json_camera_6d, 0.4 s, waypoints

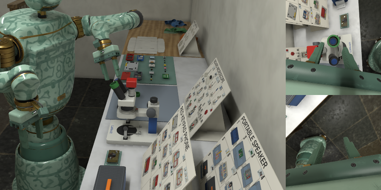R -354 143 1013, -3 90 44, -45 39 -80, 53. L -132 -83 1354, 27 96 -5, -85 26 47, 48. Base. Camera 826, 3 -90 -44
{"right": {"position": [-0.354, 0.143, 1.013], "rotation": [0.892, 0.222, -0.394, -0.451, 0.385, -0.805], "gripper": 0.053}, "left": {"position": [-0.132, -0.083, 1.354], "rotation": [-0.463, 0.082, -0.882, -0.845, 0.258, 0.468], "gripper": 0.048}, "base": [0.000, 0.000, 0.000]}

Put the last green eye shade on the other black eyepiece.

{"right": {"position": [-0.354, 0.143, 1.013], "rotation": [0.892, 0.222, -0.394, -0.451, 0.385, -0.805], "gripper": 0.053}, "left": {"position": [-0.109, -0.108, 1.498], "rotation": [-0.411, 0.018, -0.911, -0.901, 0.146, 0.409], "gripper": 0.048}, "base": [0.000, 0.000, 0.000]}
